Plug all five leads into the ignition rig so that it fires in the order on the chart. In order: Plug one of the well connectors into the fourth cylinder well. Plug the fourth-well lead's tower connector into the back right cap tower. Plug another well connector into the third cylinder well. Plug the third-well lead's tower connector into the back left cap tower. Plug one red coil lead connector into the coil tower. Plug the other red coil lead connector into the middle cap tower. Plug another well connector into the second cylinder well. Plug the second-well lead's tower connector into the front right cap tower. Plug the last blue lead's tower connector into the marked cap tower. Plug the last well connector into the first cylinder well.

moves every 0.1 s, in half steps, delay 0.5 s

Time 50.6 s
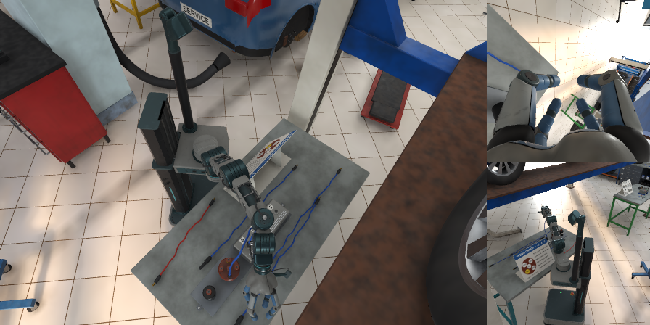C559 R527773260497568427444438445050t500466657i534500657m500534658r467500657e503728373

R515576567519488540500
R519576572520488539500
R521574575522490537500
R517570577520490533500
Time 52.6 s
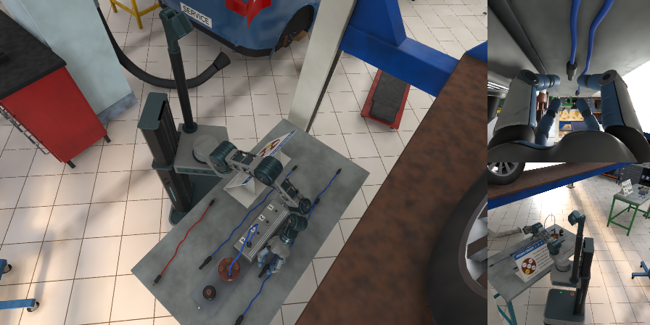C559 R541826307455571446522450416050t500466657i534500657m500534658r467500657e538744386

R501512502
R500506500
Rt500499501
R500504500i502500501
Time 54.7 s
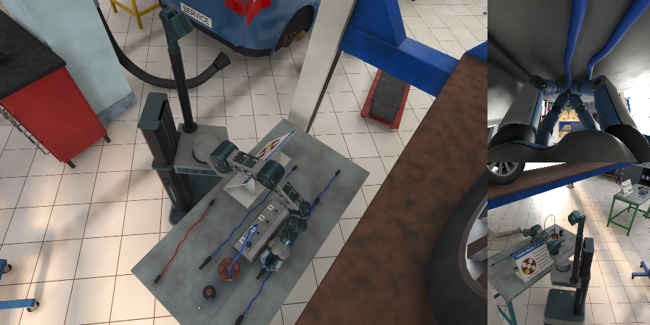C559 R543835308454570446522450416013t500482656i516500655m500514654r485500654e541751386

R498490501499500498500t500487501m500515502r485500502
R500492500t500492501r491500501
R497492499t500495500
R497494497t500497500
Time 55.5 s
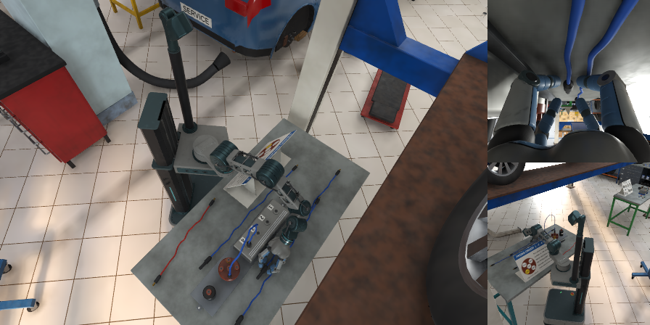C559 R543833307455571446522450416049t500466657i533500657m500533657r467500657e540749386

R485492488
R491496493
R497498497
hold
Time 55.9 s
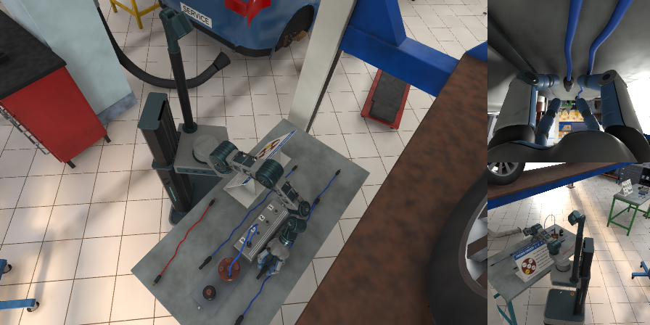C559 R541832306455571446522450416050t500465657i534500657m500534657r466500657e539748385

hold
R501506502
R501514502501502502500
R501516502
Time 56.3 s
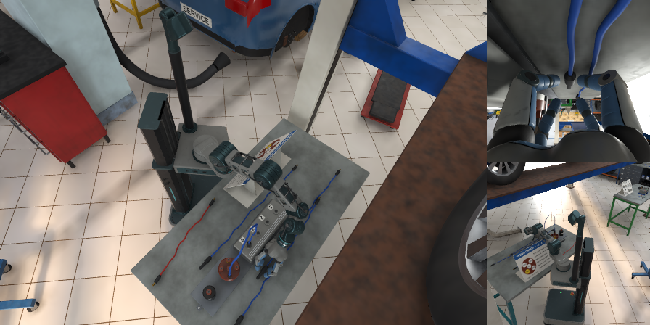C559 R539831304455571446522450416049t500466657i534500657m500534657r466500657e538747384

R500512500
hold
hold
R499506498t500504501i496500501m500495500r506500500
R501508497t500510501i490500501m500489500r512500500
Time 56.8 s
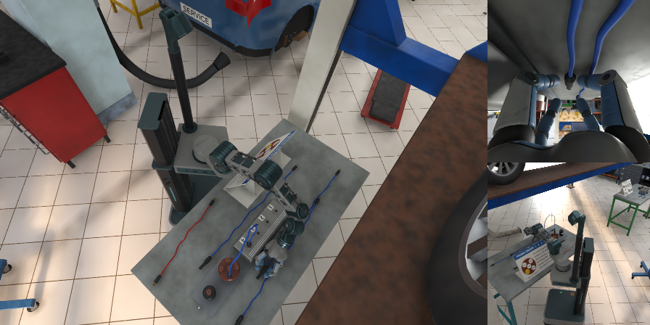C559 R539832304454571446522450416049t500466657i534500657m500534657r466500657e538749383

R501510497t500511501i490500501m500489500r512500500
R499508498t500502500i499500500m500498500r502500500
R499508498t500509494i485500492m500486492r515500492
Rt500519488i470500482m500472483r528500482
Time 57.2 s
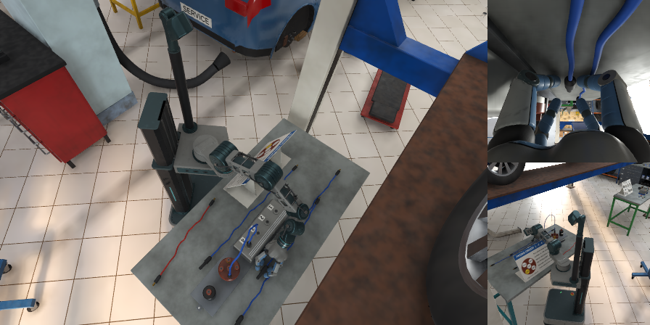C559 R539833304454571446522450416048t500467657i533500657m500534657r466500657e539750383

R499508498t500525485i462500475m500465476r535500475
Ri463500475m500476483r523500483
Rm500480485
hold
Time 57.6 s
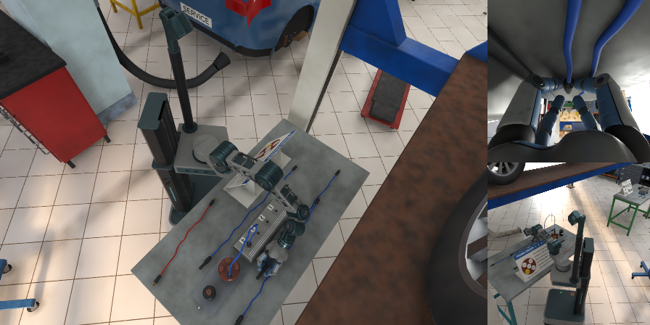C559 R540834304454570446522450416030t500475658i525500657m500524657r476500657e539751383

hold
R489494493
R481484490
R483466487t500522488i466500478m500482488r517500488
R495452493t500516492i474500485m500489494r510500494
R523438505499500498500t500511496i482500491m500497499r503500499
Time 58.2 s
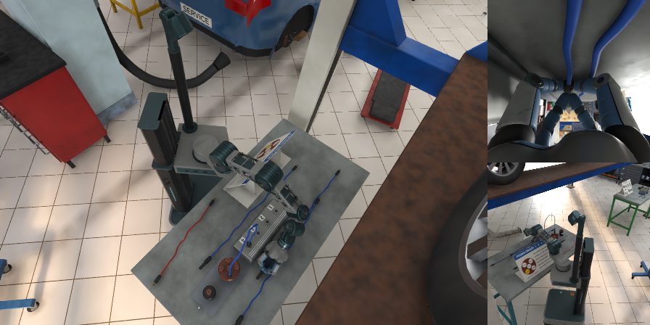C559 R540835304454571446522450416013t500477655i522500656m500509649r492500649e539751383

R547428517501502496500t500509497i484500493m500499500r501500500
R556424537502502489500t500511495i482500491m500496498r503500498
R551428554503504478500
R531444568502504465500t500514493i477500488m500491495r508500495e447404542
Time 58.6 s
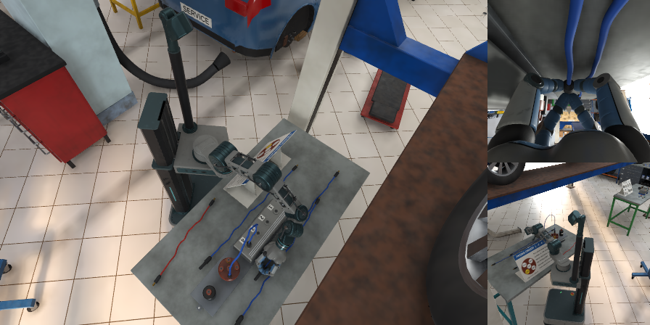C559 R537830302454571446522450416014t500477655i522500656m500510649r492500649e537749382

R511462577504506458500t500517491i473500484m500488492r512500492e413394542
R492478579507508453500t500519490i469500481m500485489r515500490
R487486581510510450500t500522488i466500478m500482487r518500487
R482492581512512449500t500524486i463500474m500479484r521500484
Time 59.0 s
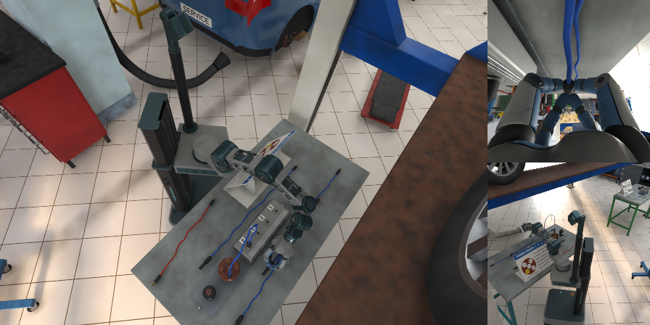C559 R546816307458574447518450415016t500476656i523500656m500511651r490500650e538742387

R476496576512512449500
R473500573513512448500r520500485
R471500572516512450500t500523487
R468498571520514450500
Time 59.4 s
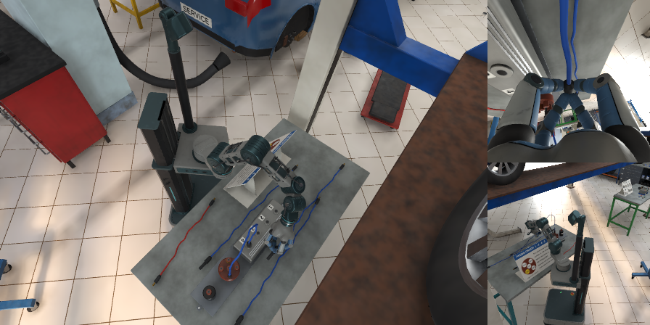C559 R549808323481584450498449414014t500477655i523500656m500510650r492500649e523722397

R467498567522514450500
R463496562523516451500
R460492555526518453500e405500530
R456488543530518453500e398500507
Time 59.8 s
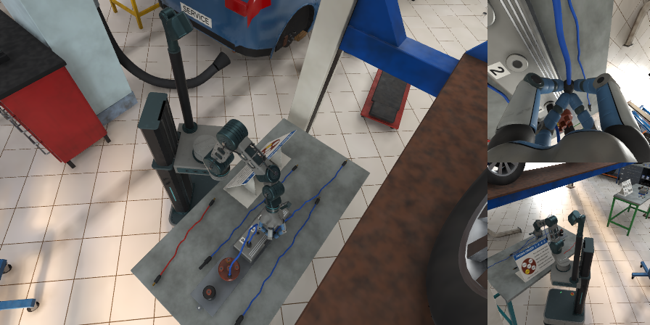C559 R545807339509590457474460412013t500477655i522500656m500510650r492500649e499709406

R449484531535520456500e398500488
R445478513538520459500e413498478
R446474496540520462500e434500469
R454480474539522467500e458502447
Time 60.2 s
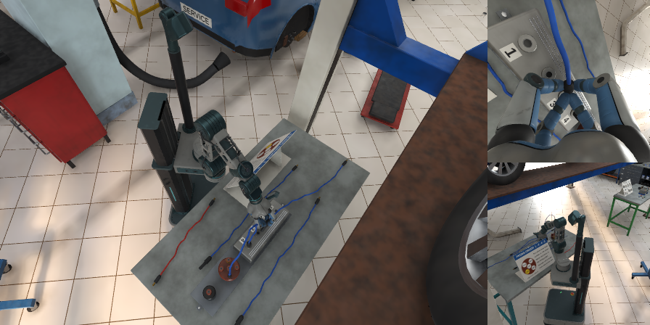C559 R539806353536587467454485412013t500477655i522500656m500510650r492500649e478706415

R466492457536522470500e479508429
R492512448525514480500
R515526448512506492500
R526528459t500518490i469500480m500485490r514500490
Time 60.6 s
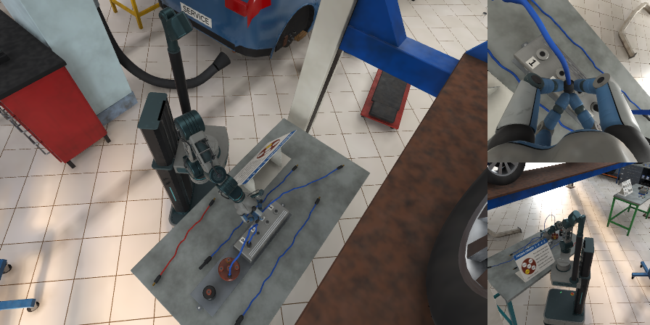C559 R529802358557579479443521421013t500477655i522500656m500510650r492500649e458706415

R520522472t500513495i477500487m500493496r506500496
R510510486t500518492i472500484m500488493r511500493
R502504495t500513495i479500490m500495498r505500498
Rt500512495i482500492m500497499r503500499
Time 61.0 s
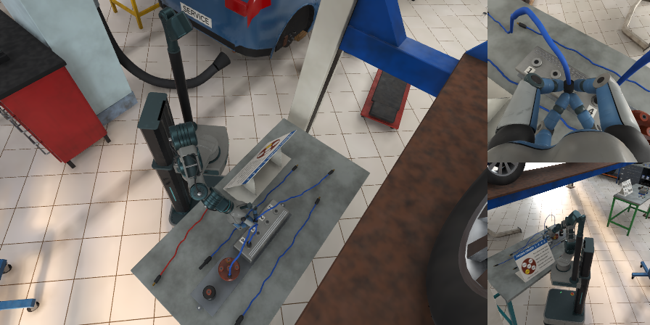C559 R524802349568572488439546435013t500477655i522500656m500510650r492500649e453708403

Rm500496498
Ri481500491
hold
hold
